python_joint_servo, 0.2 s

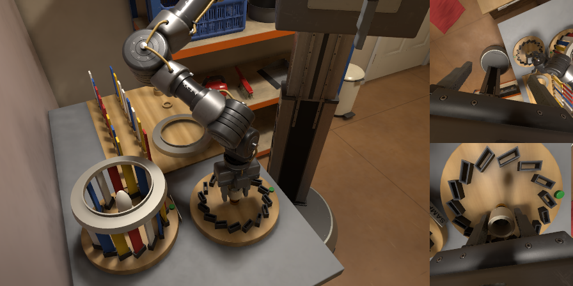R joints 58 35 -94 100 -71 -29 126, 415 -240 67, 0 0 -100, -41 91 0, 50. L joints 148 -6 -131 99 -32 50 -160, 457 -1 546, 0 0 -100, 0 -100 0, 110. Torso joints 933. Base. Camera 954 -222 759, -72 -10 -68, -14 99 0
right.servo_j([1.018, 0.618, -1.643, 1.741, -1.235, -0.507, 2.198])
right.gripper.move(0.050)
left.servo_j([2.585, -0.109, -2.280, 1.726, -0.566, 0.879, -2.784])
left.gripper.move(0.110)
torso.move(0.933)
base.move(0.000, 0.000, 0.000)

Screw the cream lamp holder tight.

right.servo_j([1.064, 0.614, -1.724, 1.750, -1.184, -0.483, 1.713])
left.servo_j([2.585, -0.108, -2.280, 1.726, -0.566, 0.879, -2.784])
base.move(0.000, 0.000, -0.001)
